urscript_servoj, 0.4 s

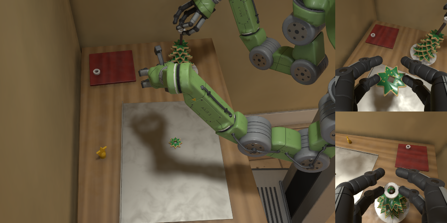R joints 41 -23 88 85 101 -143 119, 483 -328 1119, 73 23 -65, 31 -95 0, 17, tips 18 -17 145, 18 15 145, -18 20 146, -18 -20 146. L joints -11 11 76 51 85 -126 100, 580 -68 1134, 29 -71 -64, -92 -38 0, 29, tips 18 23 145, 18 -22 145, -18 -27 146, -18 28 146. Torso joints 645. Base. Camera 561 802 2013, -2 -63 -78, -100 2 1
servoj([0.7106, -0.3996, 1.5319, 1.4775, 1.7565, -2.5042, 2.0722]) # right
rq_move(221) # right
set_thumb([0.018, -0.017, 0.145]) # right
set_index([0.018, 0.015, 0.145]) # right
set_middle([-0.018, 0.020, 0.146]) # right
set_ring([-0.018, -0.020, 0.146]) # right
servoj([-0.2007, 0.1985, 1.3184, 0.8950, 1.4862, -2.2037, 1.7526]) # left
rq_move(196) # left
set_thumb([0.018, 0.023, 0.145]) # left
set_index([0.018, -0.022, 0.145]) # left
set_middle([-0.018, -0.027, 0.146]) # left
set_ring([-0.018, 0.028, 0.146]) # left
set_torso([0.645])
set_base([0.000, 0.000, 0.0000])

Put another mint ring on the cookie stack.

servoj([0.7108, -0.4214, 1.4643, 1.5355, 1.7137, -2.4584, 2.0141]) # right
set_middle([-0.018, 0.015, 0.145]) # right
set_ring([-0.018, -0.015, 0.145]) # right
rq_move(197) # left
set_middle([-0.018, -0.021, 0.145]) # left
set_ring([-0.018, 0.023, 0.145]) # left
set_base([0.000, 0.000, 0.0002])
